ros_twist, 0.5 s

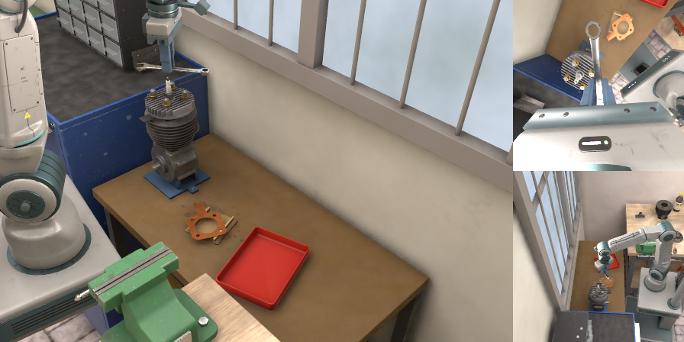R 424 141 380, 0 1 -100, -67 -74 -1, 13. Base. Camera -38 -881 943, 45 65 -61, 83 -56 2

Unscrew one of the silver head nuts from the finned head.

twist: {linear: {x: 0.023, y: -0.070, z: -0.084}, angular: {x: 0.00, y: 0.00, z: -0.74}}
gripper: {position: 0.000}
cmd_vel: {linear: {x: 0.000, y: 0.000}, angular: {z: 0.000}}
